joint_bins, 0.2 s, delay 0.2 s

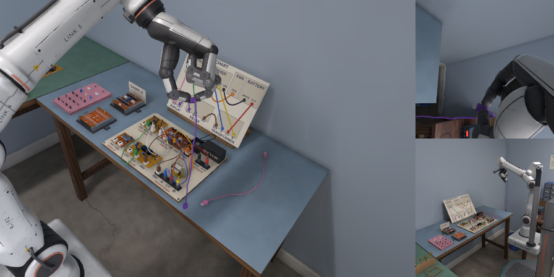R joints -5 -9 75 -84 117 -21, 446 -141 1328, -28 -42 -86, 81 -58 2, 0, tips 26 52 154, 26 80 157, 9 64 88, -14 61 79, -31 60 72. Torso joints 412. Base. Camera 10 -487 1719, 62 42 -66, 63 -77 11

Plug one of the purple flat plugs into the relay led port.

100 122 137 110 149 133 0 128 128 128 128 128 128 128 128 128 128 128 128 128 128 128 128 128 128 128
